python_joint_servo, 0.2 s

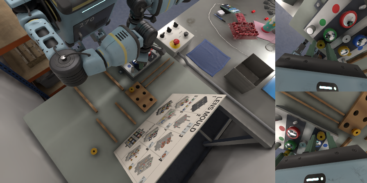R joints 123 11 -91 96 -86 89 -134, 455 18 83, 0 1 -100, 64 -77 0, 34. L joints 117 33 -83 138 93 -96 139, 313 108 83, 1 0 -100, 55 -83 0, 34. Torso joints 387. Base. Camera 719 -326 712, -24 32 -92, 70 71 6
right.servo_j([2.144, 0.194, -1.589, 1.684, -1.500, 1.552, -2.342])
right.gripper.move(0.034)
left.servo_j([2.035, 0.581, -1.448, 2.415, 1.626, -1.667, 2.419])
left.gripper.move(0.034)
torso.move(0.387)
base.move(0.000, 0.000, 0.000)

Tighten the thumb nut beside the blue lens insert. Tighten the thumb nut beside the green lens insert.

right.servo_j([2.144, 0.194, -1.596, 1.684, -1.499, 1.546, -2.266])
right.gripper.move(0.017)
left.servo_j([2.028, 0.581, -1.449, 2.414, 1.620, -1.668, 2.344])
left.gripper.move(0.017)
torso.move(0.388)
